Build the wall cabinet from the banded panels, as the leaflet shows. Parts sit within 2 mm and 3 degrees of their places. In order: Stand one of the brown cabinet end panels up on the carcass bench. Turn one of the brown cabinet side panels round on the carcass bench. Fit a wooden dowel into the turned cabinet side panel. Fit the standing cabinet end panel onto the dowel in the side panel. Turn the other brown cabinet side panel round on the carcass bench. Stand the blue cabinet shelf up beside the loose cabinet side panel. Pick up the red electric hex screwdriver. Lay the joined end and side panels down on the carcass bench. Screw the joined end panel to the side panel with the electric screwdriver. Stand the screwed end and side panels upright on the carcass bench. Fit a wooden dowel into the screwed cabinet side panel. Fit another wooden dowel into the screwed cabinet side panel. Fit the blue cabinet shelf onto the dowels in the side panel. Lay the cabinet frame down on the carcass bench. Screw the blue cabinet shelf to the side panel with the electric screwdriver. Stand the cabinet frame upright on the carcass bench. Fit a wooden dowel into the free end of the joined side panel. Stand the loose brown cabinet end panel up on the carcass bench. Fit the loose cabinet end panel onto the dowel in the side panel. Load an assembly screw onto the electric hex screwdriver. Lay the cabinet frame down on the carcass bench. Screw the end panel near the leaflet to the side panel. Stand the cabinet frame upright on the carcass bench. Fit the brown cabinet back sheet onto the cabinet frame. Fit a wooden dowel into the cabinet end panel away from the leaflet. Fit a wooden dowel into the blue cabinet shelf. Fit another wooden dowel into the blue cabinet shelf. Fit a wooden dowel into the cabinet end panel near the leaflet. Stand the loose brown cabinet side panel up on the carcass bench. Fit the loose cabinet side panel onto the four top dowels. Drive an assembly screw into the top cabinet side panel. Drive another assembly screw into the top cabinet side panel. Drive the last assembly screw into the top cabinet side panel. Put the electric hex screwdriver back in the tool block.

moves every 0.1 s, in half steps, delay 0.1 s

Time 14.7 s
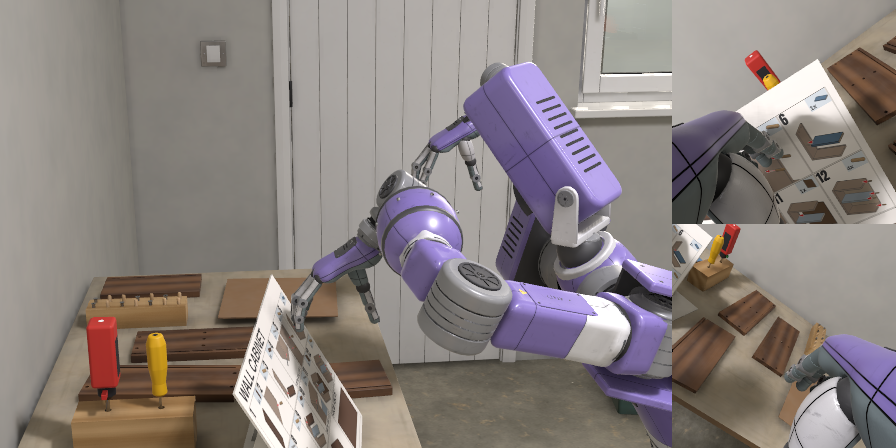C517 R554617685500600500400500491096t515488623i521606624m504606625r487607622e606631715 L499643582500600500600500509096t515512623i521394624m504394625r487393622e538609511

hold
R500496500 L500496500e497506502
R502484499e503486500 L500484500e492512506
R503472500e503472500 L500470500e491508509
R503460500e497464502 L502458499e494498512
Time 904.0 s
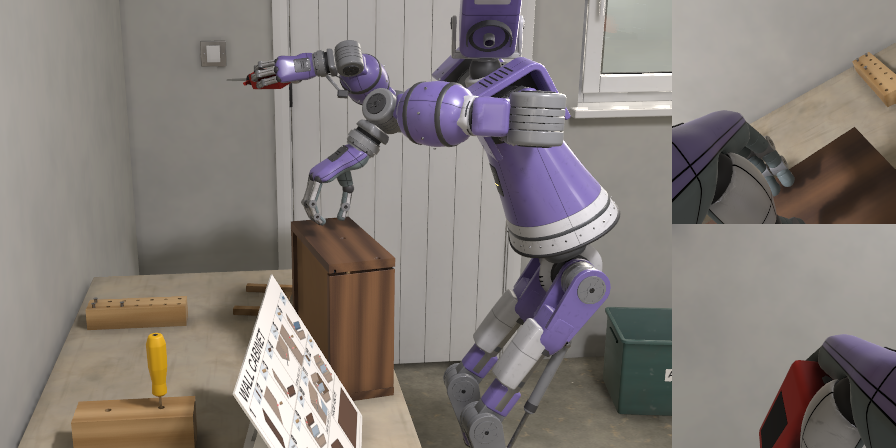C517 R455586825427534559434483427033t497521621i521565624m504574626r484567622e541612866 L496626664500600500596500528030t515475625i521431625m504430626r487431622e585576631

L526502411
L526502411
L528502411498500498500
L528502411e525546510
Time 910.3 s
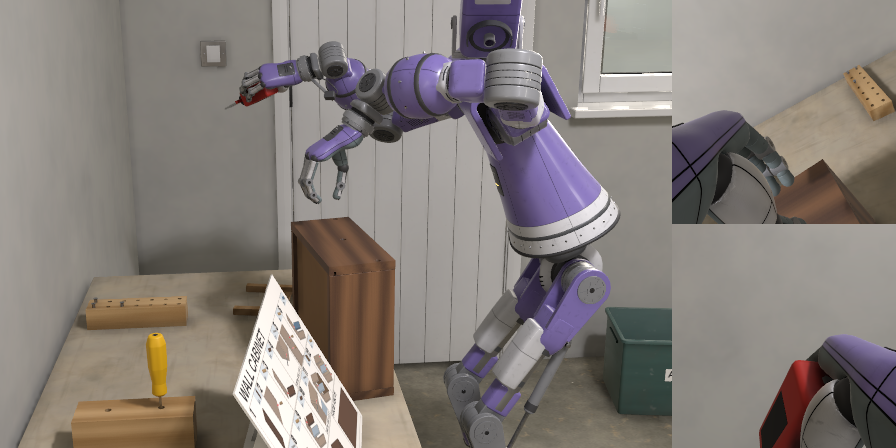C517 R448596824441560554422473444033t497521621i521565624m504574626r484567622e533617858 L495617678500600499595500530030t516476625i521430626m504430626r487431622e574559637

R473532494471514487500 L561474418498494498500
R474530496471514489500 L557478422496494498500
R474530498471514489500 L546484439
R472532501471514487500 L534490459498496498500
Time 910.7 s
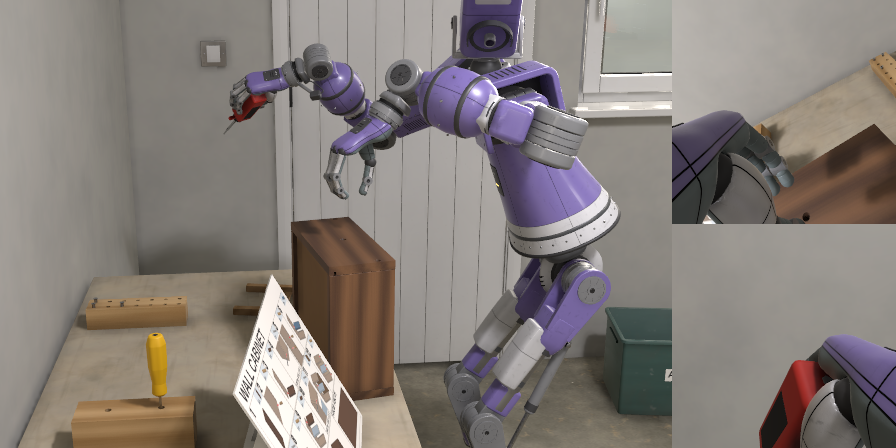C517 R442604823453576544414470459033t497521621i521565624m504574626r484567622e529620851 L507612661499600498594501534030t515476624i521431625m504431625r487431622e591582630

R472534499471514487500 L520496476
R474532498473514489500
R474532498471514489500 L500500498
R474532498471514487500
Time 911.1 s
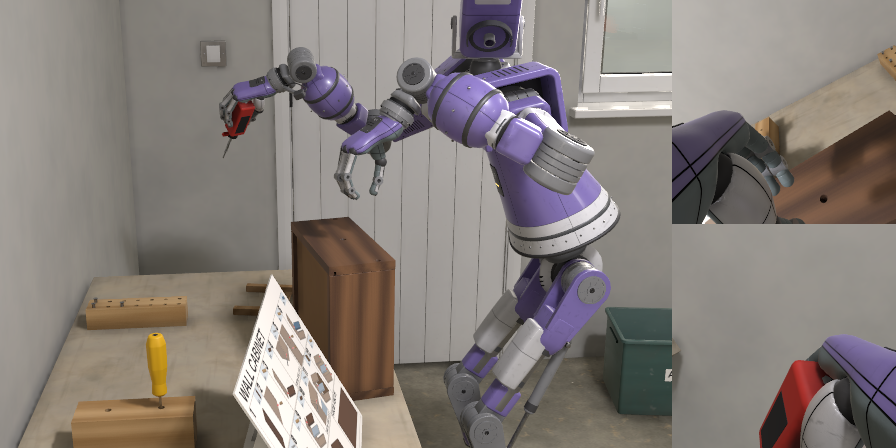C517 R436612822465589530407472476033t497521621i521565624m504574626r484567622e525622845 L511611656500600497594501535030t515476624i521431625m504431625r487431622e594592630

R474532498473514487500
R474530500473514489500
R474532500471514489500
R474534500471514489500
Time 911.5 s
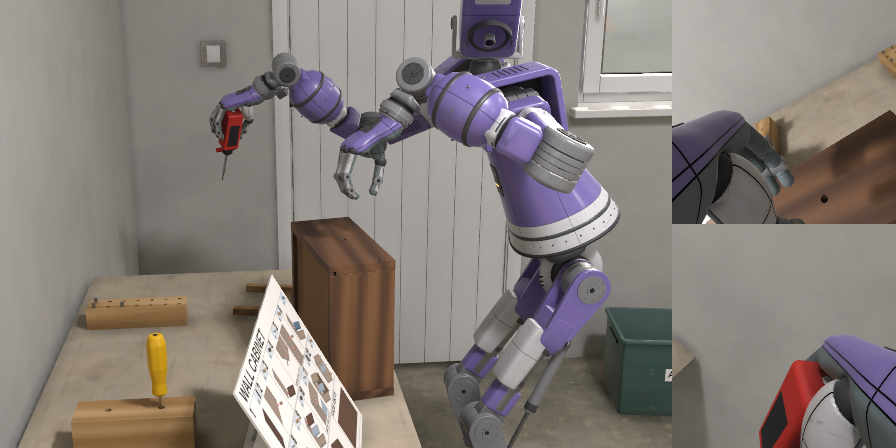C517 R431620821477597512403478492033t497521621i521565624m504574626r484567622e522623839 L511611656500600497594501535030t515476624i521431625m504431625r487431622e594591630

R474534498471514489500
R474532500471514489500
R474532500471514489500
R474532500473514489500
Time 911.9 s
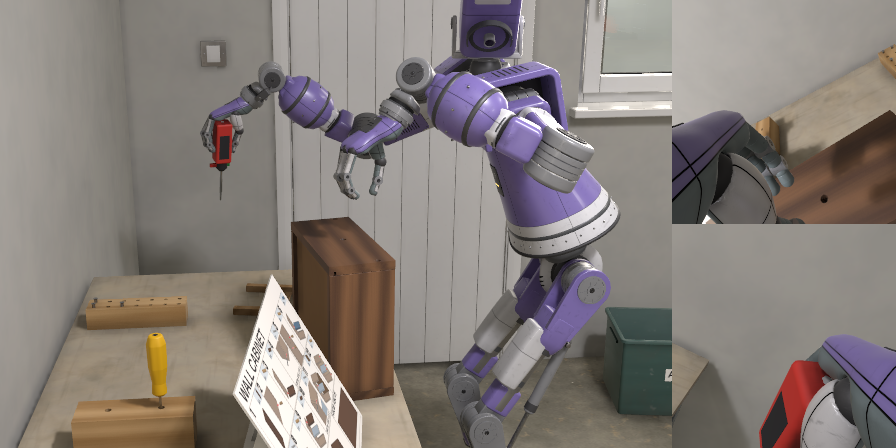C517 R425628821487599490401487507033t497521621i521565624m504574626r484567622e519622835 L511611656500600497594501535030t515476624i521431625m504431625r487431622e594591630

R480526502479512490500
R486520499483510492500
R492510499490506497500
R498502500
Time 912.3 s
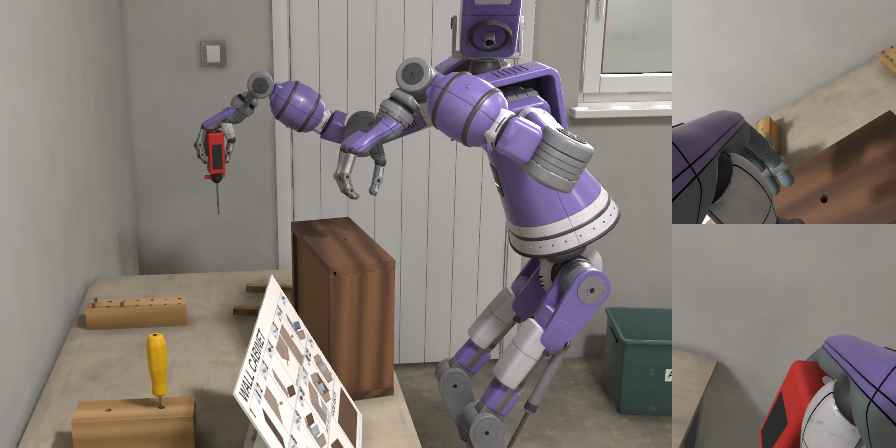C517 R421634820493597476401497516033t497521621i521565624m504574626r484567622e516620831 L511611656500600497594501535030t515476624i521431625m504431625r487431622e594591630

L502500500
hold
hold
R500498500 B502500505
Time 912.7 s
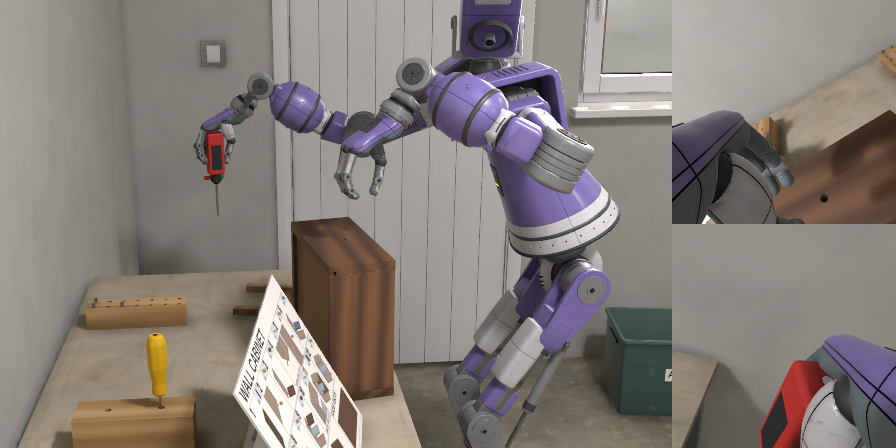C517 R421634820492596475401496516033t497521621i521565624m504574626r484567622e516621831 L511611656500600497594501535030t515476624i521431625m504431625r487431622e594591630

B507502516
B512504531
B518506545
B522507556
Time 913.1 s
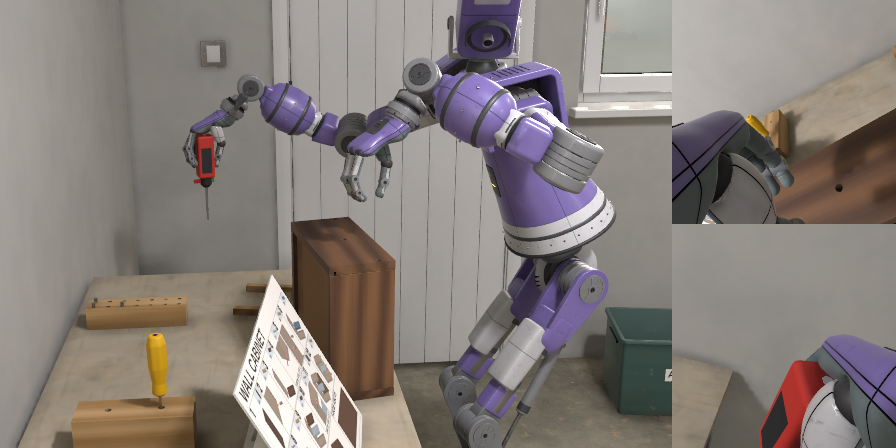C517 R414634807494596474401496510033t497521621i521565624m504574626r484567622e510621826 L514611649500600497591501541030t515476624i521431625m504431625r487431622e597591629

B525508564
B527509570
B528510572
B528510571
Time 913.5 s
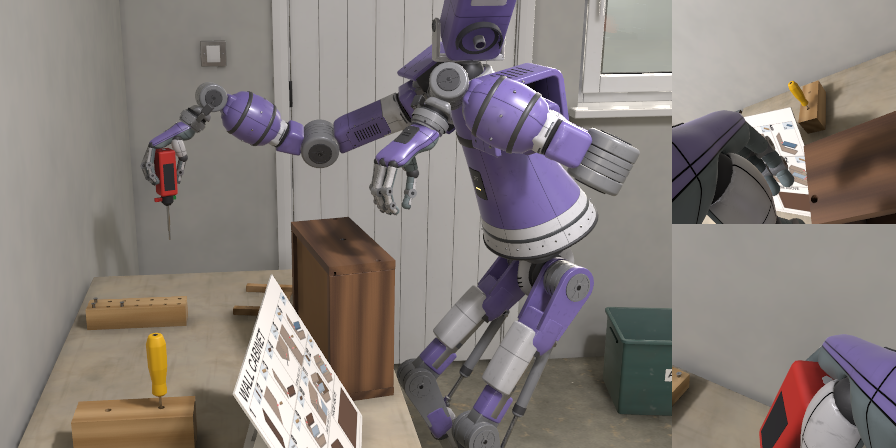C517 R397634763499596474401496490033t497521621i521565624m504574626r484567622e489620802 L527611629501600497581501559030t515476624i521431625m504431625r487431622e612592626

B526509567
B523507558
R503496503500500500500 B519506548
R501496503 B514505536
